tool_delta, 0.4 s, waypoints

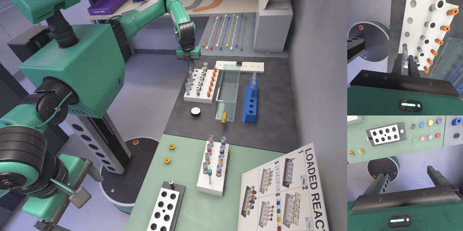R -268 427 149, 0 100 0, -28 0 -96, 110. L -4 616 873, 0 100 0, 96 -1 -28, 15. Base. Camera 748, -11 74 67, 99 15 0

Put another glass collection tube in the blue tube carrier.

R500500500500500500500 L486537426500500500496 B500500500
